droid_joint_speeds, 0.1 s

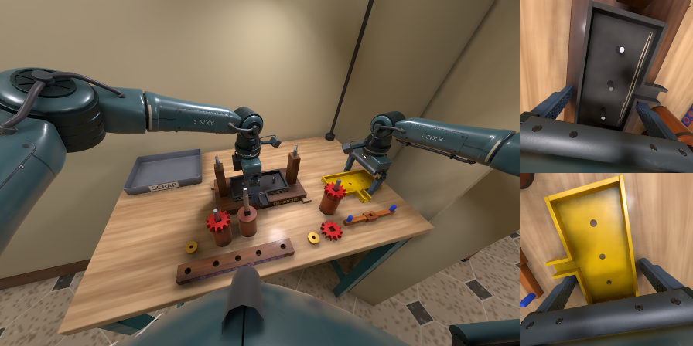R joints 92 55 -104 77 -86 79 -78, 525 -376 17, 0 1 -100, 98 18 0, 110. L joints 104 6 -116 76 -69 71 -17, 500 0 44, 0 0 -100, -98 -18 0, 110. Torso joints 263. Base. Head -4 42. Camera 113 -5 438, 74 -5 -67, -7 -100 0

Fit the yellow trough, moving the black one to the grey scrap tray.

[0.00, 0.00, 0.00, 0.00, 0.00, 0.00, 0.00, 0.25, 0.00, 0.00, 0.00, 0.00, 0.00, 0.00, 0.00, 0.25, 0.000, 0.000, 0.000, 0.00, 0.00, 0.00]
